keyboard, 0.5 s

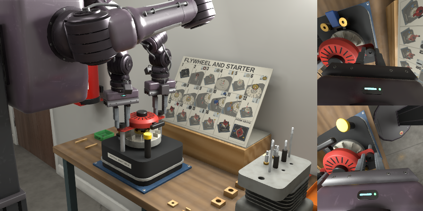R -126 394 1038, 0 100 0, -89 0 -45, 25. L 5 395 1173, 0 100 0, 89 0 46, 25. Base. Camera 598, 0 30 95, 100 0 0

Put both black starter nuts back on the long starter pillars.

R> w1 e64 x11 L> d1 e64 x11
